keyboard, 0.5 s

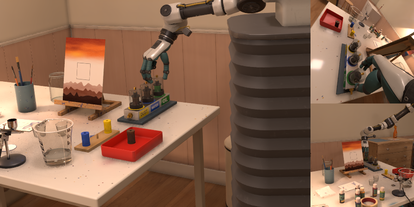R -24 497 1841, 1 100 1, -86 1 -50, 49, tips 15 14 125, 24 79 126, 6 78 126, -10 40 66, -22 39 60. Base. Camera 1338, -2 31 95, 100 6 0

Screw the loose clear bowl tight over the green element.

> a3 q22 x1
